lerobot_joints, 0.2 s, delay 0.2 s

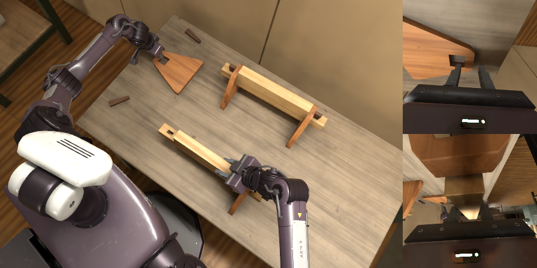R joints 39 54 -52 112 -67 9 34, 380 -70 967, -13 69 -71, -98 -18 0, 36. L joints 24 43 -10 61 -60 -41 66, 560 477 829, 30 5 -95, -17 98 0, 38. Torso joints 807. Base. Camera 152 -200 2017, 23 23 -94, 71 -70 0
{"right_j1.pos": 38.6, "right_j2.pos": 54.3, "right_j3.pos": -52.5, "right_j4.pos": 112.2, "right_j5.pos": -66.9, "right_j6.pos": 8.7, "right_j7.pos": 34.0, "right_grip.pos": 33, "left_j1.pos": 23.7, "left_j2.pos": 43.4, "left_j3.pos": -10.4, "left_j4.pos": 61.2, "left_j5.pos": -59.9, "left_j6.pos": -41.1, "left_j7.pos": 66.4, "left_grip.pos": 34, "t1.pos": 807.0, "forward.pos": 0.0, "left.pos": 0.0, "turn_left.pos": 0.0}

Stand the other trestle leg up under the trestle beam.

{"right_j1.pos": 38.8, "right_j2.pos": 54.7, "right_j3.pos": -52.2, "right_j4.pos": 112.2, "right_j5.pos": -67.1, "right_j6.pos": 9.3, "right_j7.pos": 34.0, "right_grip.pos": 0, "left_j1.pos": 23.5, "left_j2.pos": 43.4, "left_j3.pos": -10.3, "left_j4.pos": 61.6, "left_j5.pos": -60.0, "left_j6.pos": -41.2, "left_j7.pos": 66.7, "left_grip.pos": 34, "t1.pos": 807.2, "forward.pos": -0.2, "left.pos": -0.2, "turn_left.pos": 0.0}
